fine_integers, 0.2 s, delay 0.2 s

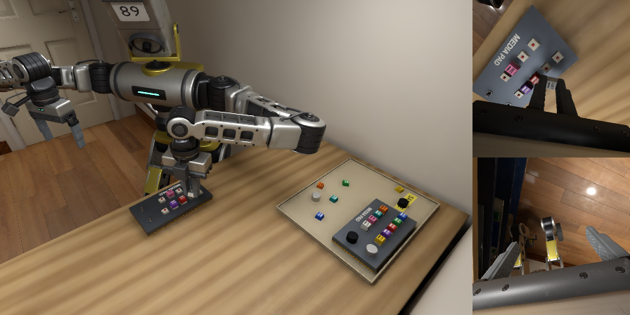R 306 -174 138, 0 0 -100, 0 -100 0, 110. L 312 226 61, -1 0 -100, -3 100 0, 17. Base. Camera 775 509 563, -76 -26 -59, -32 95 0
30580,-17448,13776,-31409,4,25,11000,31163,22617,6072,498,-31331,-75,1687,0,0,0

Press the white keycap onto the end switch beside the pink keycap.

30588,-17446,13807,-31396,5,32,11000,33363,14798,5904,-7774,-30448,6,890,-1,-1,0
